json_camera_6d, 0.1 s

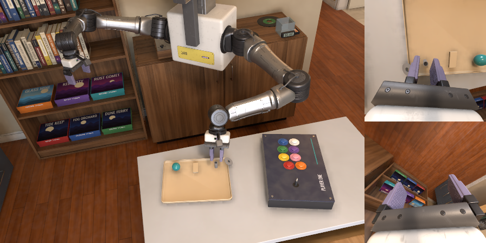R -470 -209 1465, 10 76 65, -43 62 -66, 94. L 138 142 1286, 0 96 28, -98 -6 21, 26. Base. Camera 1860, -10 -74 -66
{"right": {"position": [-0.470, -0.209, 1.465], "rotation": [0.896, 0.212, -0.390, -0.432, 0.620, -0.655], "gripper": 0.094}, "left": {"position": [0.138, 0.142, 1.286], "rotation": [-0.222, 0.277, -0.935, -0.975, -0.060, 0.214], "gripper": 0.026}, "base": [0.000, 0.000, 0.000]}

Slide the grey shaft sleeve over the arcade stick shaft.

{"right": {"position": [-0.470, -0.209, 1.465], "rotation": [0.896, 0.212, -0.391, -0.432, 0.620, -0.655], "gripper": 0.094}, "left": {"position": [0.134, 0.144, 1.289], "rotation": [-0.225, 0.277, -0.934, -0.974, -0.065, 0.216], "gripper": 0.026}, "base": [0.000, 0.000, 0.000]}
